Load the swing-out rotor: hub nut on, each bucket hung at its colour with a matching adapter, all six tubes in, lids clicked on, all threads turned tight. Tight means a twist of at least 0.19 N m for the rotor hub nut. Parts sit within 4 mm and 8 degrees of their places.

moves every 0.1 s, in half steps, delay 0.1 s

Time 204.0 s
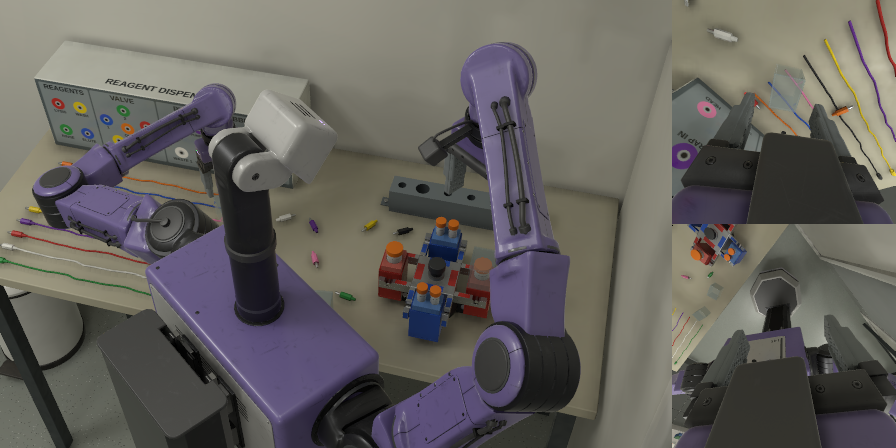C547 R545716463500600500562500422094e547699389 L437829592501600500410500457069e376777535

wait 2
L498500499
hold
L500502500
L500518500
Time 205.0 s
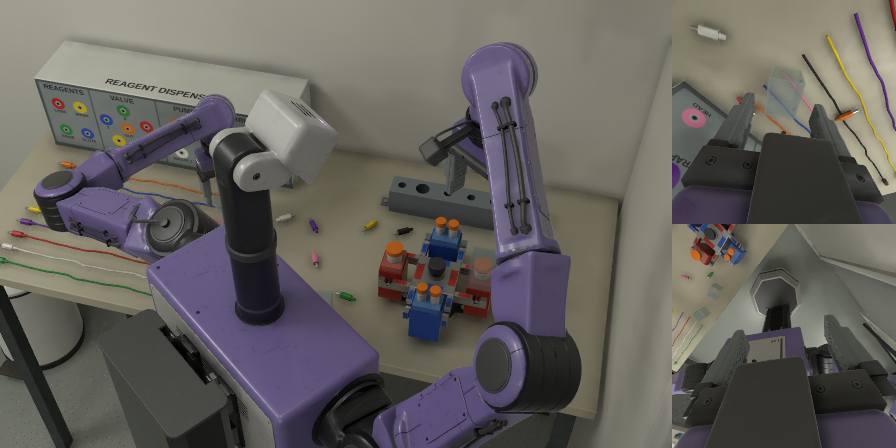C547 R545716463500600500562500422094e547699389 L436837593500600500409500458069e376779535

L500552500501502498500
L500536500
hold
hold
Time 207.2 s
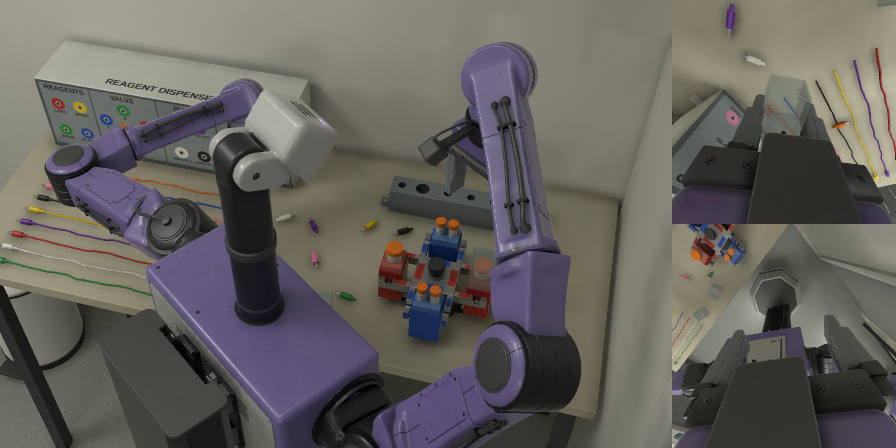C547 R546716464500600500562500422094e547699389 L454821587500600500416500446045e381771543

L643466449500468500500
L643466449501468498500
L643466449501470498500
L644464447500470497500
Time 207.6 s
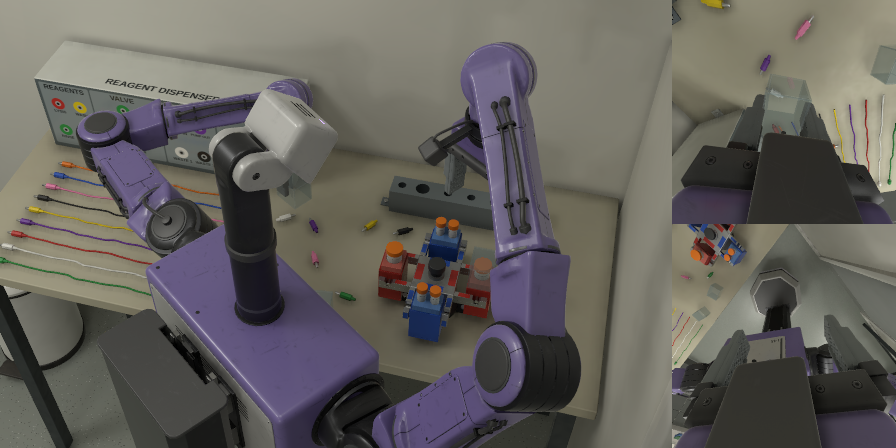C547 R545716464500600500562500422094e547699389 L476815579499600500426500433045e393763556

L644464447500470497500
L643464449500468497500
L645464450501468498500
L645464450500468500500
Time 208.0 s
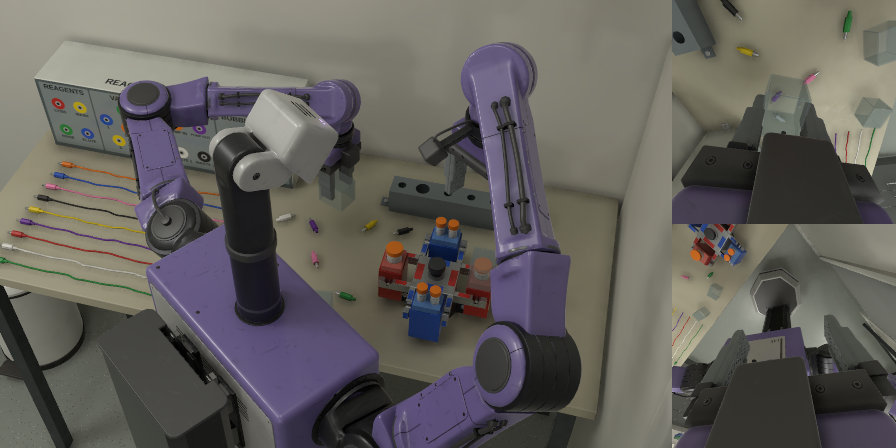C547 R545716463500600500562500422094e547699389 L498810571500600500438500422045e412754565

L645464450501468498500
L645464450500468497500
L643464449500468497500e641458485
L645464450500468497500
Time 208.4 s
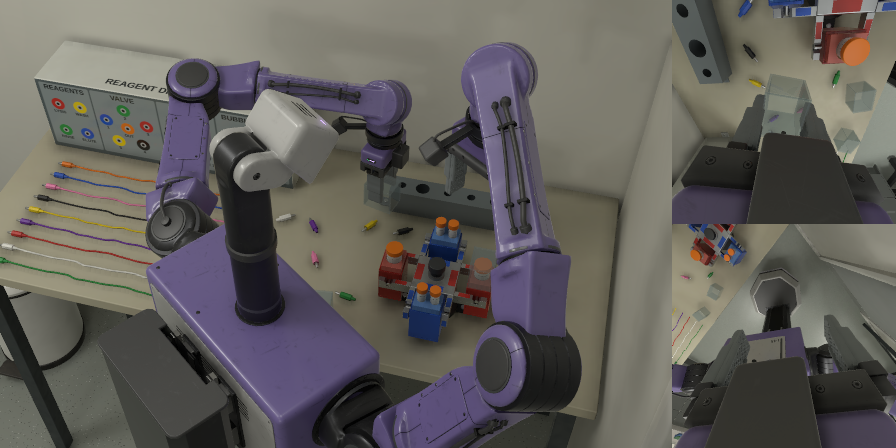C547 R546716463500600500562500422094e547699389 L520805563499600500452500412045e434744567

L643470449501470498500
L638480452501472498500
L609508463501478498500
L574536476500484497500e571514477
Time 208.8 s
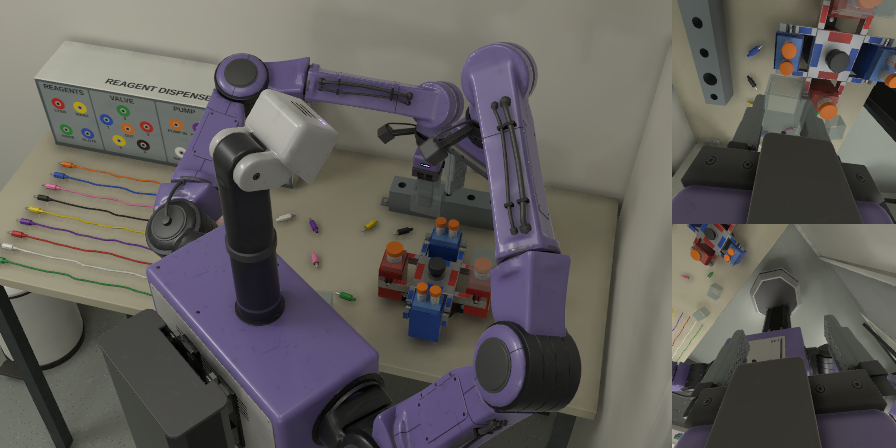C547 R546716463500600500562500422094e547699389 L542801555499600500467500406045e456738562

L539556489e538528494
L516562499e518534503
L506562502
L502556501
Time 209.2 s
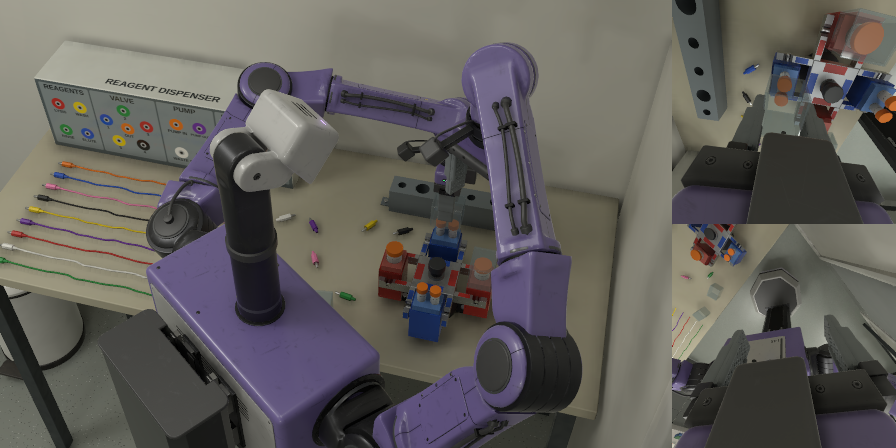C547 R545716463500600500562500422094e547699389 L548809553500600500472500404045e466741559

L500540500
L500522500
hold
hold
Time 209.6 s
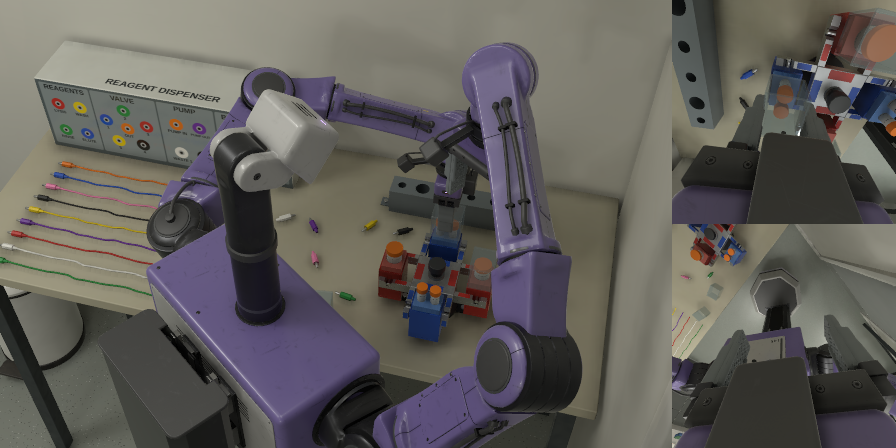C547 R546716463500600500562500422094e547699389 L549815553500600500472500404045e466744560

hold
L500500500
L500502500
L500512500
L500522500
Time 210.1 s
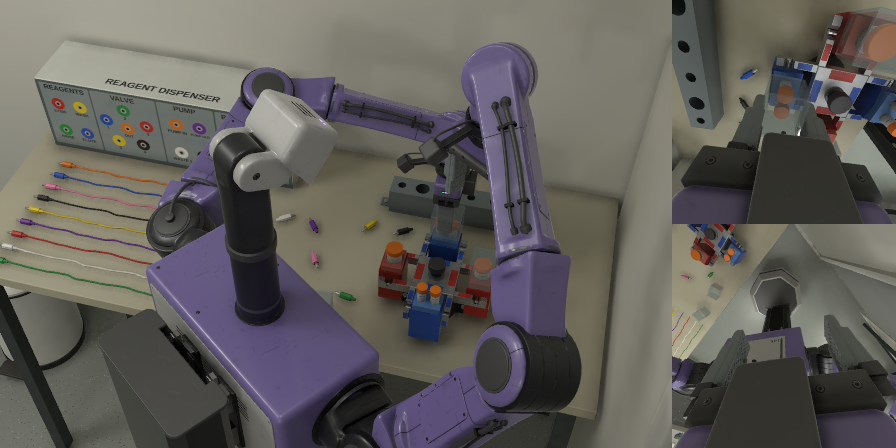C547 R546716463500600500562500422094e547699389 L549815553500600500472500404045e466744560

L500530500
L500530500
L500522500
hold
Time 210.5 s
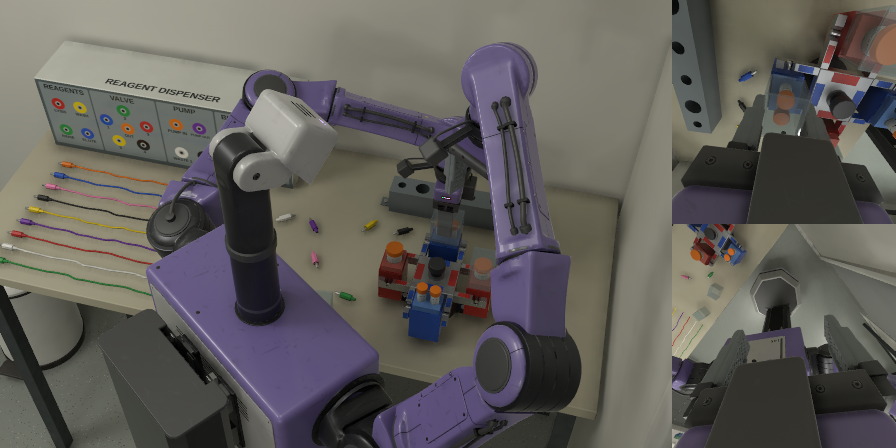C547 R545716463500600500562500422094e547699389 L549819553500600500472500404045e467746560

hold
hold
hold
hold
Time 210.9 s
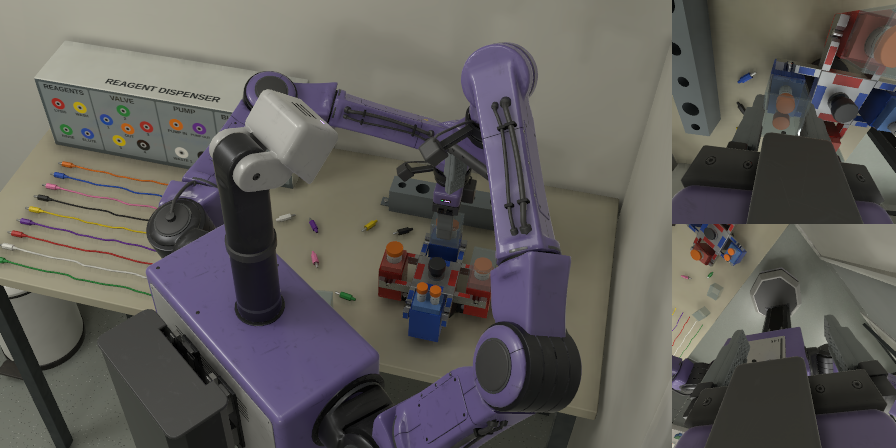C547 R545716463500600500562500422094e547699389 L549820553500600500472500404045e467746560

L500508500
L500514500
L500520500
L500524500
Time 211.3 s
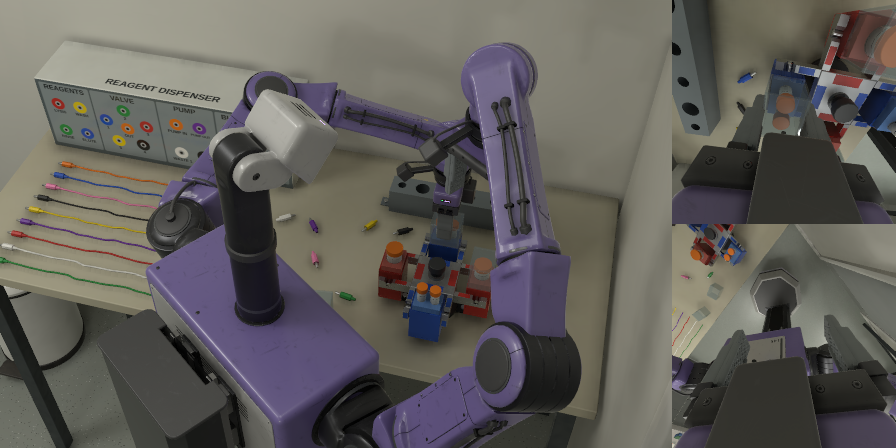C547 R545716463500600500562500422094e547699389 L549820553500600500472500404045e467746560

L500526500
L502528501
hold
L502524501
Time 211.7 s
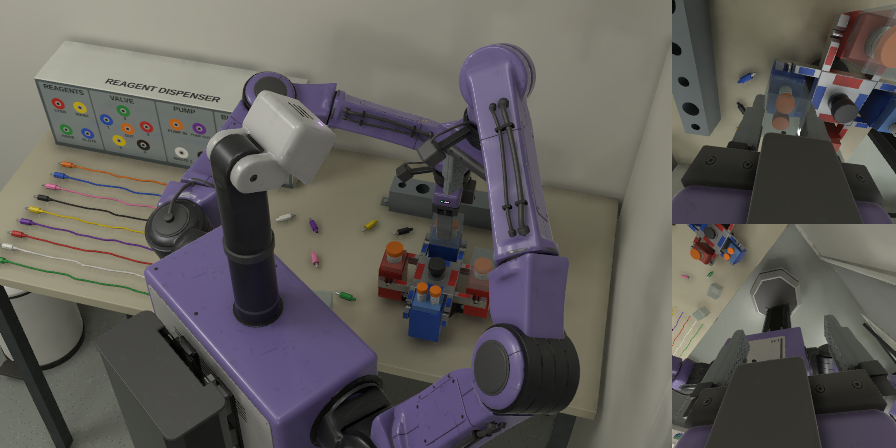C547 R545716463500600500562500422094e547699389 L549820553500600501472501404045e467747560

L502518501e498512503
L502510501e498510503
L502502501
L500496500
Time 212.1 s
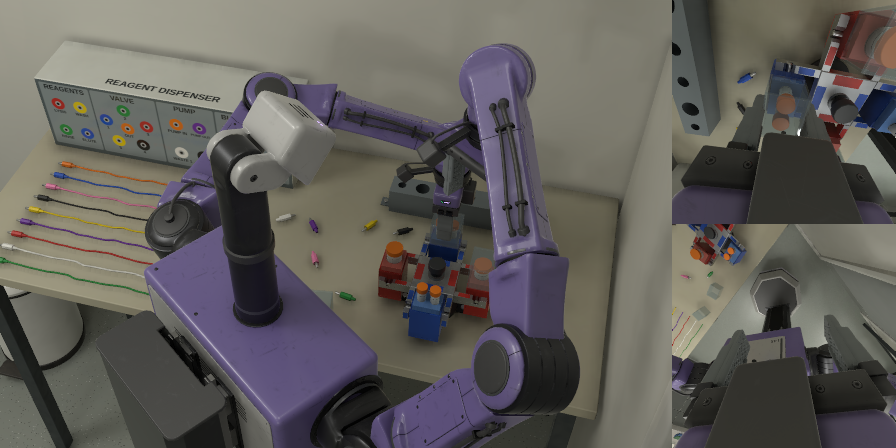C547 R545716463500600500562500422094e547699389 L549820553500600500472500404045e467747560

L500492500
L500490500
hold
hold
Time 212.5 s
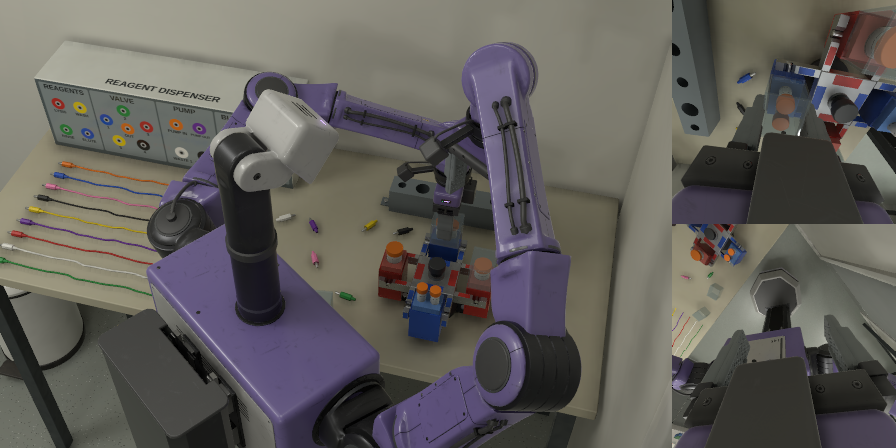C547 R546716464500600500562500422094e547699389 L549820553500600500472500404045e467747560

hold
hold
hold
L500502500
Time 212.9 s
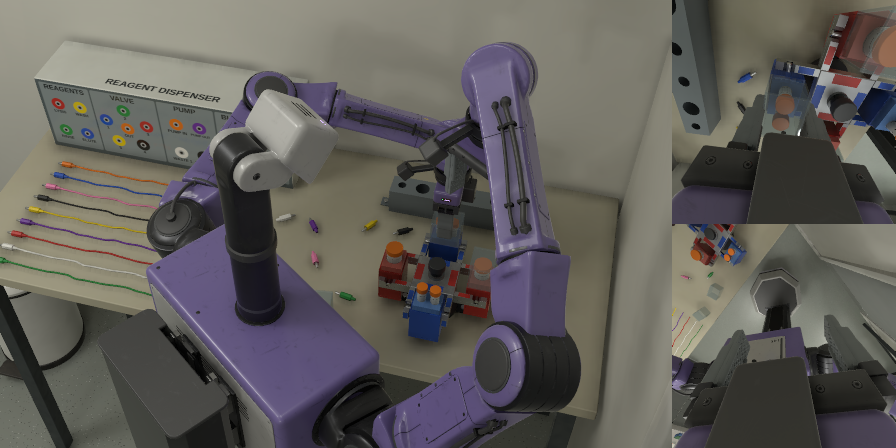C547 R546716464500600500562500422094e547699389 L549819553500600500472500404045e467747560

L500506500
hold
L500504500500500500512
hold
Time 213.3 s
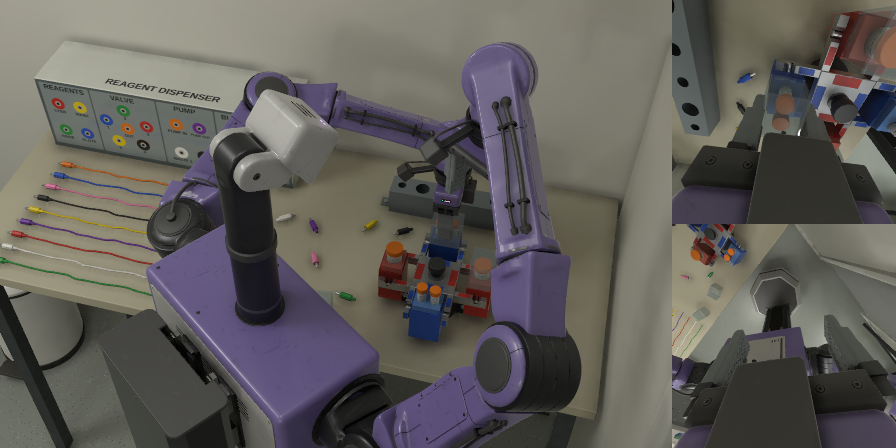C547 R546716463500600500562500422094e547699389 L549820553500600500472500404045e467747560

hold
hold
hold
hold
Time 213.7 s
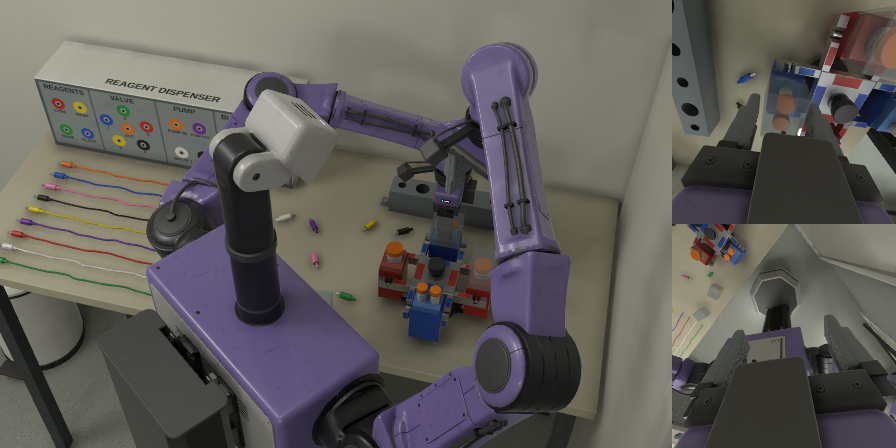C547 R545716463500600500562500422094e547699389 L549820553500600500472500404057e467747560

L500478500
L500452500
L501420498e491466495
L500402497e491460493
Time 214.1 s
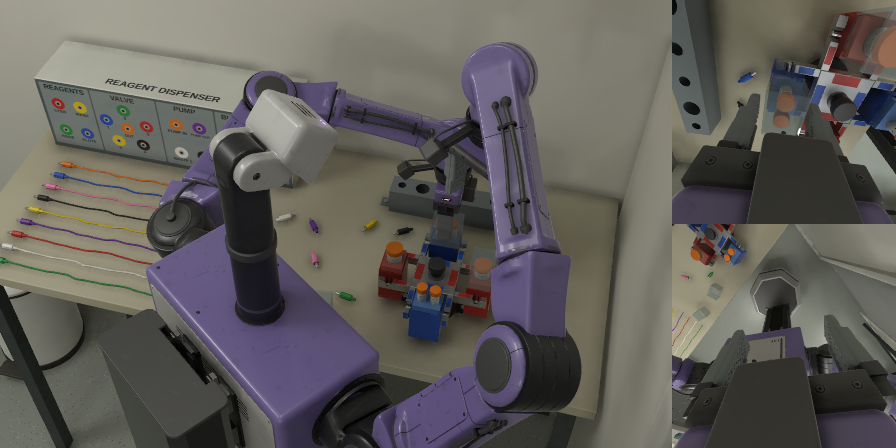C547 R546716464500600500562500422094e547699389 L549818553500600500472500404057e467746560

L502404494e495462491
L502418494
L504446495
hold
